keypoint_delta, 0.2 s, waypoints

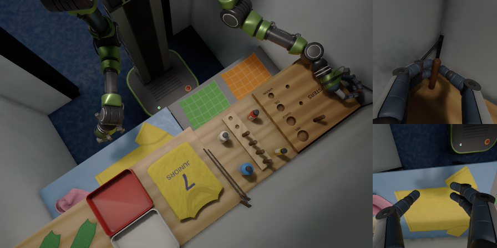R -350 1174 175, 0 100 0, 82 0 57, 60, tips 0 -39 145, 12 38 146, -12 38 146. L 674 963 318, 92 19 -35, -34 -5 -94, 11, tips 0 15 145, 12 -11 146, -12 -13 146. Base. Camera 1376, 0 98 19, 100 0 0

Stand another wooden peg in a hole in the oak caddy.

R500500500496500497504500502t500500500i500500500m500500500 L500506500504501509497500490t500489496i500512495m500508497 B500500500
